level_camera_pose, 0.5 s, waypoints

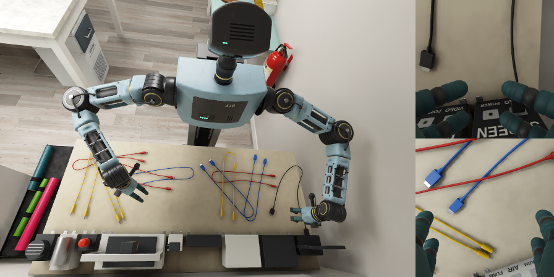R -227 883 182, 0 100 0, 90 0 -44, 112, tips 19 -66 131, 19 66 131, -19 66 131, -19 -66 131. L 554 902 75, 0 100 -3, 99 -1 -17, 31, tips 19 23 109, 19 -24 109, -19 -24 109, -19 24 109. Base. Camera 984, 11 88 46, 99 -13 0
R443721295500600500590500456112t500500500i500500500m500500500r500500500 L638725269500600497599499483031t500500500i500500500m500500500r500500500 B500500500

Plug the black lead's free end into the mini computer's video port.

L617726281499600500589501454030
